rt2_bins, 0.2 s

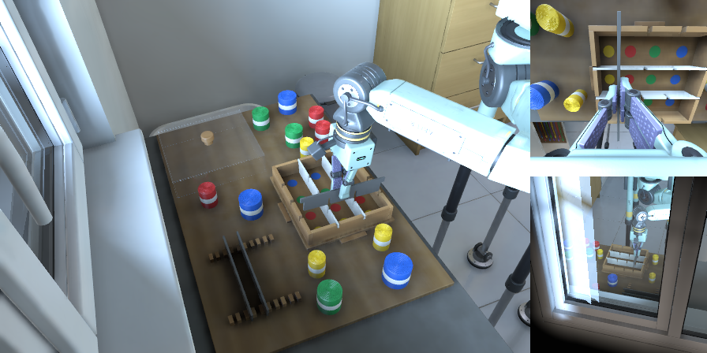R 609 -5 105, 7 -1 -100, -4 -100 0, 3. Base. Camera 950 540 781, -22 -68 -70, -93 37 -7

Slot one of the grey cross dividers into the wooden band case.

0 129 128 124 128 128 128 255 128 128 128
